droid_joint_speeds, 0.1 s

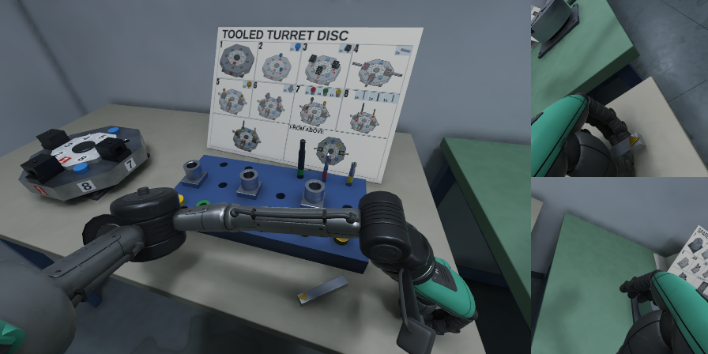R joints 140 87 -80 118 85 -112 48, 372 -401 307, 0 1 -100, 90 -43 0, 96, tips 15 -12 123, 21 106 124, 4 106 125, -13 107 122, -28 104 102. L joints 71 17 -78 111 63 -66 4, 338 -151 -29, 0 0 -100, -9 100 0, 10, tips 15 -33 124, 24 -59 125, 6 -59 125, -10 -40 64, -21 -40 57. Torso joints 217. Base. Head 17 32. Camera 155 26 381, 72 25 -65, 29 -96 -5

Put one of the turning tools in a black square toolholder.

[0.00, 0.00, 0.00, 0.00, 0.00, 0.00, 0.00, 0.00, 0.000, 0.000, 0.000, 0.000, 0.000, 0.000, 0.000, 0.000, 0.000, 0.000, 0.000, 0.000, 0.000, 0.000, 0.000, 0.07, -0.02, 0.08, 0.04, 0.08, -0.09, 0.04, 1.00, 0.000, 0.000, 0.000, 0.000, 0.010, -0.002, -0.004, 0.014, 0.001, 0.000, 0.000, -0.009, 0.000, 0.000, 0.000, 0.000, 0.000, 0.000, 0.00, 0.00, 0.00]
